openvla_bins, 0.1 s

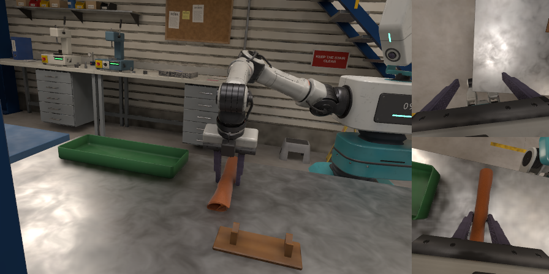R 62 115 770, 1 78 63, 98 12 -17, 44. L 593 -25 592, -7 95 30, -100 -8 2, 128. Base. Camera 354, 7 -95 -30

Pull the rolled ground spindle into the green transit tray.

128 128 128 129 128 129 8 128 128 128 128 128 128 255 128 128 128
